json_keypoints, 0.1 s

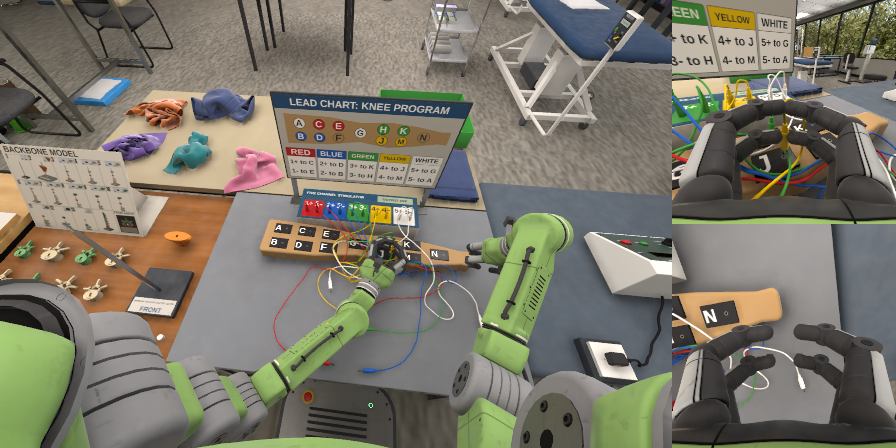R 490 -364 870, 25 -4 -97, -18 -98 0, 19, tips 18 -18 131, 18 18 131, -18 18 130, -18 -18 131. L 527 -116 866, 90 -43 0, -43 -90 0, 0, tips 18 7 132, 18 -5 133, -18 -9 131, -18 11 131. Base. Camera 104 7 1545, 57 6 -82, 11 -99 0
{"right": {"points": [459.7, -358.9, 985.5, 493.7, -344.9, 869.6, 486.7, -383.7, 869.5], "thumb": [18.4, -17.7, 130.6], "index": [18.4, 17.6, 130.6], "middle": [-18.4, 18.1, 130.4], "ring": [-18.4, -17.8, 130.7]}, "left": {"points": [418.1, -65.3, 866.0, 522.4, -125.5, 865.6, 530.9, -107.4, 865.6], "thumb": [18.2, 6.5, 132.3], "index": [18.4, -5.1, 132.6], "middle": [-18.4, -8.7, 130.8], "ring": [-18.4, 11.2, 130.6]}, "base": [0.0, 0.0, 0.000]}

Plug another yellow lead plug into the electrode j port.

{"right": {"points": [459.9, -358.7, 985.4, 493.8, -345.0, 869.5, 486.9, -383.4, 869.5], "thumb": [18.4, -18.1, 130.6], "index": [18.4, 18.0, 130.5], "middle": [-18.4, 18.4, 130.8], "ring": [-18.4, -18.2, 130.2]}, "left": {"points": [417.8, -65.0, 857.4, 522.0, -125.4, 857.0, 530.8, -106.8, 857.1], "thumb": [18.2, -4.8, 124.0], "index": [18.4, 12.1, 120.2], "middle": [-18.4, 5.5, 122.1], "ring": [-18.4, -2.9, 122.1]}, "base": [0.0, 0.1, 0.000]}
